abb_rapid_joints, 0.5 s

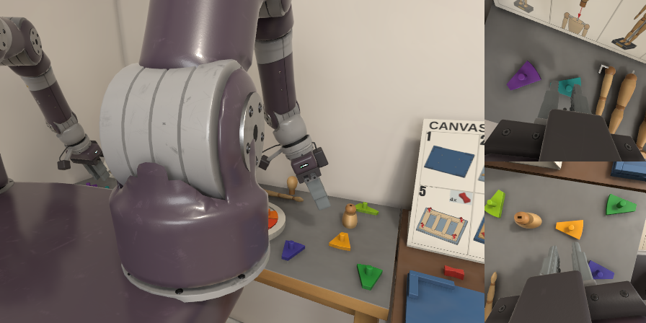R joints -4 26 45 73 -42 39 115, 499 -251 99, 10 -42 -90, -97 -22 0, 23. L joints 36 45 33 63 44 22 -73, 546 469 65, 46 1 -89, 2 -100 0, 22. Torso joints 696. Base. Camera -139 -314 383, 89 36 -29, 37 -93 -2
T_ROB_R: MoveAbsJ [-4.1,25.7,45.1,73.5,-41.9,39.1,115.2], vmax, fine, tool0;
T_ROB_R: g_MoveTo 22.7;
T_ROB_L: MoveAbsJ [35.9,44.6,32.8,63.3,43.6,22.1,-72.9], vmax, fine, tool0;
T_ROB_L: g_MoveTo 22.4;
Set_torso [696.1];
Set_base [0.0,0.0,0.0];

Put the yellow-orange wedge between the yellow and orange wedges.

T_ROB_R: MoveAbsJ [2.8,29.9,47.3,70.5,-46.5,34.6,115.2], vmax, fine, tool0;
T_ROB_L: MoveAbsJ [35.9,44.5,32.9,63.4,43.7,22.0,-73.0], vmax, fine, tool0;
